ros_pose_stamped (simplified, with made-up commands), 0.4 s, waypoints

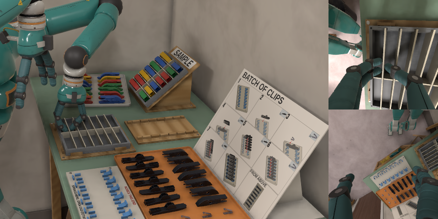R 382 -255 1112, 0 0 -100, 0 100 0, 126, tips 0 -75 146, 12 74 147, -12 74 147. L 299 129 834, -11 -6 -99, 84 53 -12, 6, tips 0 12 144, 12 -11 147, -12 -11 146. Base. Camera 881 -1247 1545, -18 90 -40, 98 21 5
right_pose: {position: {x: 0.3818, y: -0.2553, z: 1.1124}, orientation: {x: -0.001, y: -1.000, z: 0.000, w: 0.002}}
right_gripper: {position: 0.1261}
right_thumb: {thumb_x: 0.0000, thumb_y: -0.0749, thumb_z: 0.1456}
right_index: {index_x: 0.0115, index_y: 0.0737, index_z: 0.1467}
right_middle: {middle_x: -0.0115, middle_y: 0.0736, middle_z: 0.1467}
left_pose: {position: {x: 0.2991, y: 0.1286, z: 0.8336}, orientation: {x: -0.483, y: -0.874, z: 0.050, w: 0.033}}
left_gripper: {position: 0.0056}
left_thumb: {thumb_x: 0.0000, thumb_y: 0.0118, thumb_z: 0.1444}
left_index: {index_x: 0.0115, index_y: -0.0108, index_z: 0.1466}
left_middle: {middle_x: -0.0115, middle_y: -0.0110, middle_z: 0.1465}
base: {forward: 0.0000, left: 0.0000, turn_left: 0.000}

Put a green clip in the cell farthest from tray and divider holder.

right_pose: {position: {x: 0.3818, y: -0.2552, z: 1.1125}, orientation: {x: -0.001, y: -1.000, z: 0.000, w: 0.002}}
right_index: {index_x: 0.0115, index_y: 0.0736, index_z: 0.1468}
left_pose: {position: {x: 0.2996, y: 0.1289, z: 0.8780}, orientation: {x: -0.483, y: -0.874, z: 0.050, w: 0.033}}
left_gripper: {position: 0.0068}
left_thumb: {thumb_x: 0.0000, thumb_y: 0.0131, thumb_z: 0.1455}
left_index: {index_x: 0.0115, index_y: -0.0123, index_z: 0.1466}
left_middle: {middle_x: -0.0115, middle_y: -0.0125, middle_z: 0.1465}
base: {forward: 0.0000, left: 0.0001, turn_left: 0.000}
